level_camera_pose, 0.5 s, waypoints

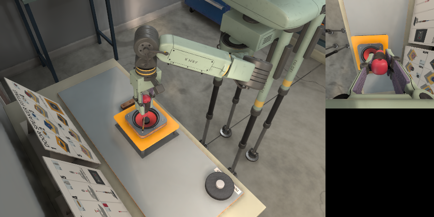R -57 677 607, -6 100 -4, -81 -7 -58, 28. Base. Camera 921, 0 75 66, 100 0 0
R486669402494600496419493442028 B500500500

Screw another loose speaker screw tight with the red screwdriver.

R486671402493600495408491461019
